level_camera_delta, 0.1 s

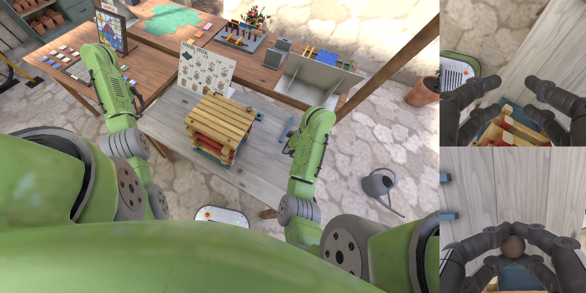R 326 682 312, 1 100 1, -51 1 -86, 0, tips 19 -7 146, 18 6 146, -18 7 145, -18 -6 145. L -371 574 462, 0 100 0, -2 0 100, 24, tips 19 20 147, 18 -20 147, -18 -20 146, -18 21 147. Base. Camera 914, 0 90 44, 100 0 0

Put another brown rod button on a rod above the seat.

R450474515500500501500t500504498i500493497m500494497r500506497 L500500500500500500501t500500500i500500500m500500500r500500500 B500500500
